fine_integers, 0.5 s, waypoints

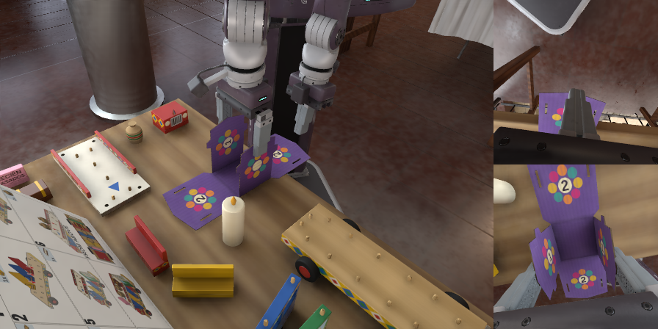R 377 -278 111, 0 0 -100, -88 -48 0, 94. L 288 -115 42, 8 -10 -99, 88 48 2, 0. Base. Camera 919 -405 550, -71 18 -68, 22 98 4
37723,-27772,11114,-27037,15983,-70,9400,28763,-11492,4229,15404,25980,-753,0,0,0,0

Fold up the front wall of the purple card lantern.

37739,-27803,10674,-27001,15955,-145,9398,28364,-10667,1521,16107,27066,48,7,11,3,4
